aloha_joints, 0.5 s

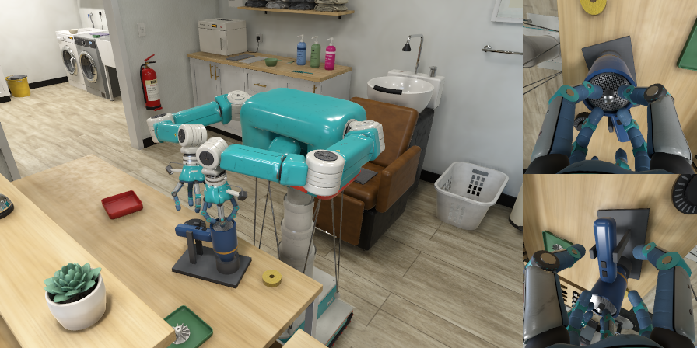R joints 78 38 -56 104 73 -88 -75, 485 -60 196, 28 22 -93, -87 47 -15, 78, tips 0 -46 123, 44 0 123, 0 45 123, -44 0 123. L joints 93 30 -70 81 -86 97 122, 480 55 194, -3 4 -100, 62 79 1, 30, tips 0 22 122, 21 0 122, 0 -21 122, -22 0 121. Torso joints 405. Base. Camera 1066 710 819, -67 -57 -48, -65 76 -1
[1.618, 0.516, -1.216, 1.411, -1.497, 1.686, 2.128, 0.24, 0.000, 0.022, 0.122, 0.021, 0.000, 0.122, 0.000, -0.021, 0.122, -0.022, 0.000, 0.121, 1.366, 0.668, -0.980, 1.819, 1.278, -1.532, -1.304, 0.62, 0.000, -0.046, 0.123, 0.044, 0.000, 0.123, 0.000, 0.045, 0.123, -0.044, 0.000, 0.123, 0.405, 0.000, 0.000, 0.000]

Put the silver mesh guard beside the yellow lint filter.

[1.604, 0.515, -1.225, 1.420, -1.509, 1.672, 2.132, 0.17, 0.000, 0.018, 0.123, 0.017, 0.000, 0.122, 0.000, -0.017, 0.122, -0.018, 0.000, 0.122, 1.366, 0.668, -0.980, 1.819, 1.278, -1.532, -1.304, 0.60, 0.000, -0.044, 0.123, 0.045, 0.000, 0.123, 0.000, 0.045, 0.123, -0.045, 0.000, 0.123, 0.405, 0.000, 0.000, 0.000]
